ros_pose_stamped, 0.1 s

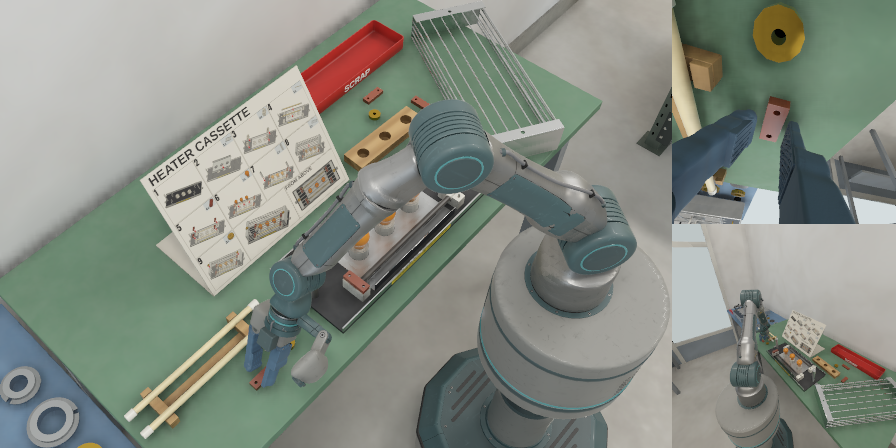R 340 543 24, -6 46 -88, -100 -3 5, 29. Base. Camera -171 858 1347, 41 -41 -82, -72 -69 -2
pose: {position: {x: 0.3395, y: 0.5431, z: 0.0238}, orientation: {x: -0.692, y: 0.680, z: 0.189, w: 0.149}}
gripper: {position: 0.0290}
base: {forward: 0.0000, left: 0.0000, turn_left: 0.000}

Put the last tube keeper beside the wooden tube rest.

pose: {position: {x: 0.3390, y: 0.5406, z: 0.0505}, orientation: {x: -0.693, y: 0.680, z: 0.187, w: 0.148}}
base: {forward: 0.0001, left: 0.0001, turn_left: 0.000}
